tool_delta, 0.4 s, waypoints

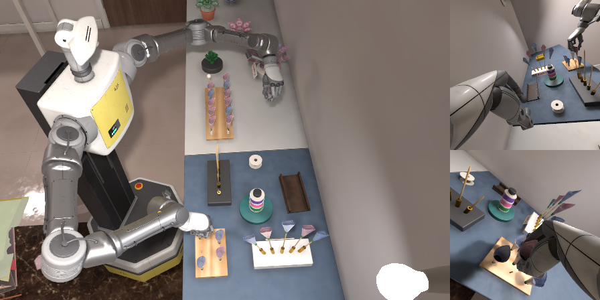R -126 1259 589, -2 100 -3, 100 3 7, 13, tips 16 33 134, 27 62 136, 7 62 135, -11 43 64. L 151 1153 1149, -13 94 -31, -40 24 89, 4, tips 17 -36 122, 18 -65 124, 7 -47 80, -11 -44 71. Base. Camera 1397, -2 79 61, 100 3 0

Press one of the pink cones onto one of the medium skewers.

R578504433505496500487t503529489i496484493m499488493r500501497 L499500500t500500500i500500500m500500500r500500500 B500500500
